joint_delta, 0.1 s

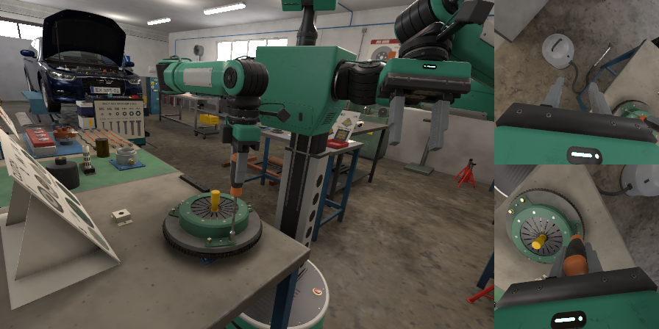R joints 85 -2 -87 79 -96 93 -69, 550 148 238, 0 -1 -100, 50 87 -1, 29. L joints 65 81 -46 126 71 -97 -116, 502 456 384, 43 21 -88, 42 -91 0, 45. Torso joints 731. Base. Camera 948 489 445, -74 -59 -33, -64 76 9

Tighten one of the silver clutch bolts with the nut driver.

R487500517504483510775471 L500500500500500500500500 B500500500
